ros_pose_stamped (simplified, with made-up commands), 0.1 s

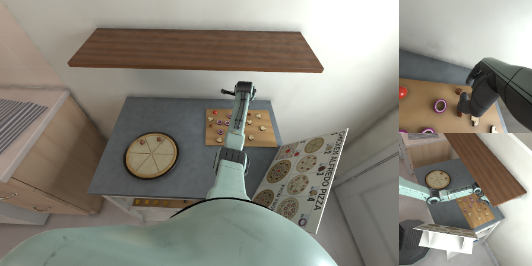R 835 131 47, 0 0 -100, 100 -7 0, 15, tips 22 32 129, 23 81 131, 8 52 90, -13 48 79. Base. Head 26 54. Camera 96 32 772, 53 26 -81, 44 -90 0
pose: {position: {x: 0.8355, y: 0.1306, z: 0.0468}, orientation: {x: 0.731, y: 0.682, z: -0.001, w: 0.001}}
gripper: {position: 0.0152}
thumb: {thumb_x: 0.0221, thumb_y: 0.0322, thumb_z: 0.1290}
index: {index_x: 0.0231, index_y: 0.0806, index_z: 0.1305}
middle: {middle_x: 0.0080, middle_y: 0.0524, middle_z: 0.0895}
ring: {ring_x: -0.0135, ring_y: 0.0481, ring_z: 0.0792}
base: {forward: 0.0000, left: 0.0000, turn_left: 0.000}
head: {pan: 0.455, tilt: 0.937}

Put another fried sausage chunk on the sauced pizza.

pose: {position: {x: 0.8390, y: 0.1310, z: 0.0376}, orientation: {x: 0.737, y: 0.676, z: 0.006, w: 0.008}}
gripper: {position: 0.0151}
thumb: {thumb_x: 0.0220, thumb_y: 0.0320, thumb_z: 0.1291}
index: {index_x: 0.0232, index_y: 0.0799, index_z: 0.1304}
middle: {middle_x: 0.0080, middle_y: 0.0524, middle_z: 0.0896}
ring: {ring_x: -0.0135, ring_y: 0.0481, ring_z: 0.0793}
base: {forward: 0.0001, left: 0.0000, turn_left: 0.000}
